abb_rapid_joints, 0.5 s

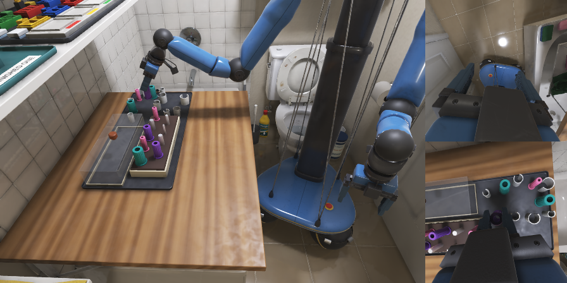R joints 62 25 98 0 -92 -1, 352 -734 162, 24 -44 -86, -88 -48 0, 27. L joints -9 15 98 0 -113 9, 510 150 55, 0 0 -100, 0 -100 0, 94. Torso joints 668. Camera 1078 -10 683, -66 -37 -66, -46 89 -4
T_ROB_R: MoveAbsJ [62.5,24.6,97.6,0.4,-91.9,-0.8], vmax, fine, tool0;
T_ROB_R: g_MoveTo 26.9;
T_ROB_L: MoveAbsJ [-8.7,14.7,97.9,0.0,-112.6,8.7], vmax, fine, tool0;
T_ROB_L: g_MoveTo 94.0;
Set_torso [667.6];

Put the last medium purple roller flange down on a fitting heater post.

T_ROB_R: MoveAbsJ [51.3,17.9,114.1,0.3,-102.3,-0.4], vmax, fine, tool0;
T_ROB_R: g_MoveTo 23.1;
